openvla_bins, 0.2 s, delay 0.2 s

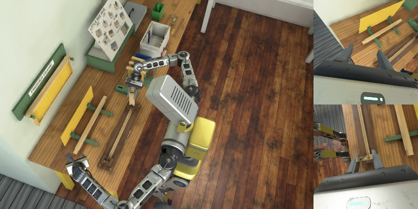R -165 -54 1909, -24 89 39, -94 -31 13, 35. L -447 295 1605, -36 -22 91, 90 -34 28, 70. Base. Camera 1781, 6 -53 -85

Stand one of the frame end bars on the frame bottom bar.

127 133 137 128 128 128 0 128 128 128 128 128 128 163 128 128 128
